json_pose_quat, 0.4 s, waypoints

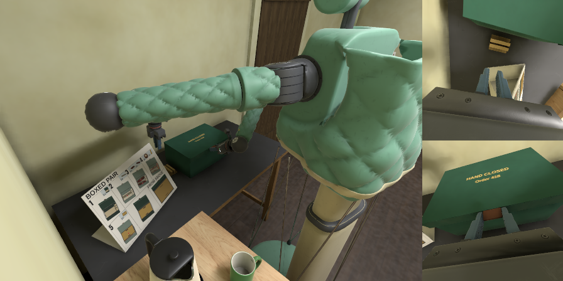R 534 209 948, 83 23 -50, 26 -96 0, 40. L 639 518 1001, 0 0 -100, -96 -27 0, 16. Base. Camera -415 813 1707, 72 -44 -53, -51 -86 1
{"right": {"position": [0.534, 0.209, 0.948], "rotation": [0.065, -0.859, -0.116, -0.494], "gripper": 0.040}, "left": {"position": [0.639, 0.518, 1.001], "rotation": [0.002, 0.796, -0.605, 0.000], "gripper": 0.016}, "base": [0.000, 0.000, 0.000]}

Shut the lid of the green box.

{"right": {"position": [0.534, 0.209, 0.949], "gripper": 0.056}, "left": {"position": [0.639, 0.519, 1.000]}}
